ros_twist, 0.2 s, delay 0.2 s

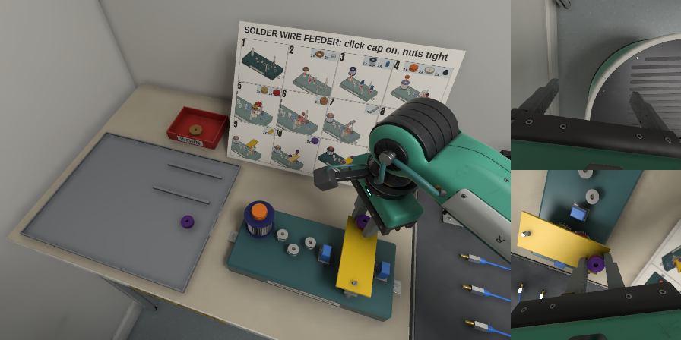R 526 -300 968, 0 0 -100, 88 48 0, 26. L 185 246 433, 16 -1 -99, -20 -98 -2, 110. Camera 262 -185 1434, 58 16 -80, 22 -97 -3

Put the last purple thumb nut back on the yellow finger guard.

right_twist: {linear: {x: -0.001, y: 0.001, z: 0.007}, angular: {x: 0.00, y: 0.00, z: 0.00}}
right_gripper: {position: 0.040}
left_twist: {linear: {x: 0.000, y: 0.000, z: 0.000}, angular: {x: 0.00, y: 0.00, z: 0.00}}
left_gripper: {position: 0.110}
